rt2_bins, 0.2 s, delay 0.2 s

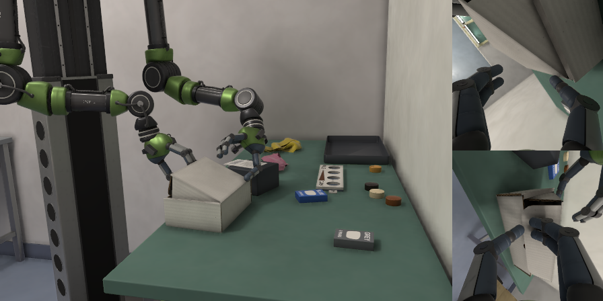R 381 65 88, 74 31 -59, 55 24 80, 8, tips 0 -14 144, 12 11 145, -12 12 145. L 499 128 116, 25 -88 -41, 46 48 -75, 76, tips 0 46 146, 12 -47 147, -12 -48 147. Base. Camera 1206 -638 374, -68 70 -20, 72 69 -4

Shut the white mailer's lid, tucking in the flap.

0 130 129 127 128 128 129 185 128 128 128 128 128 128 128 128 128 134 130 128 128 127 130 142 128 130 128 128 128 128 128 128 128 128 128 128
